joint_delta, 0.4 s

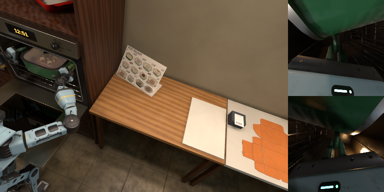R joints 104 43 -72 96 11 -43 134, 746 -207 1103, 98 18 -11, 2 43 90, 13. L joints 104 43 -72 94 13 -39 132, 753 210 1105, 97 -21 -11, -1 43 -90, 12. Torso joints 400. Base. Camera -91 -910 2081, 63 8 -77, 31 -94 15

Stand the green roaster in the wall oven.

R539405486287532613453487 L541400482280537620450488 T502 B500500500
